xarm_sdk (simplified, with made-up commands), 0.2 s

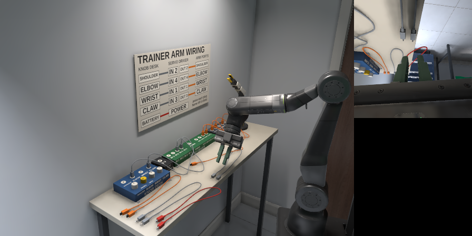R 422 44 901, 18 60 -78, -98 15 -11, 17. Base. Camera 247 1079 1463, 32 -89 -34, -94 -33 -1
arm.set_servo_cartesian([421.5, 44.2, 900.9, -172.0, 37.7, -94.0])
arm.set_gripper_position(129)
base.move(0.0, 0.0, 0.0)

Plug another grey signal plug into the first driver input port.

arm.set_servo_cartesian([416.2, 29.6, 877.0, -177.8, 42.8, -102.2])
base.move(0.0, -0.1, 0.0)
